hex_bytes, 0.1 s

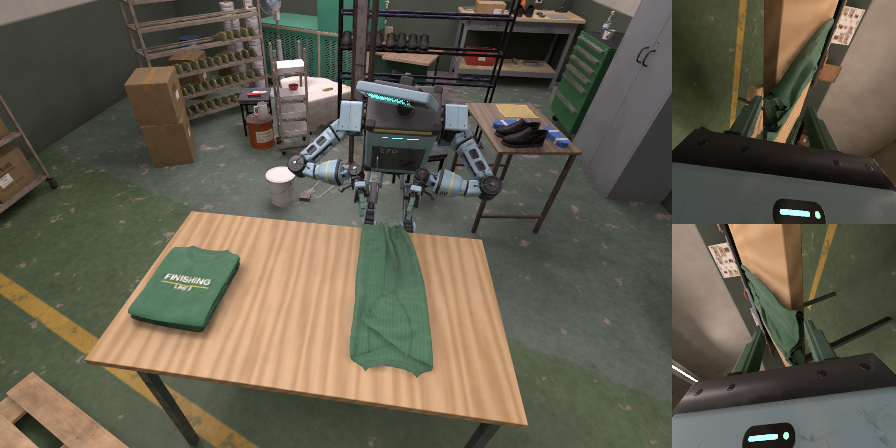R 127 1001 1267, 9 36 -93, -2 93 36, 55. L 334 999 1239, -36 36 -86, -13 -93 -33, 59. Base. Camera 1045, 1 65 76, 100 -1 0

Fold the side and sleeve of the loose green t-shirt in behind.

7F487880886F7F67F480D7F079480979D7F4801777800800800
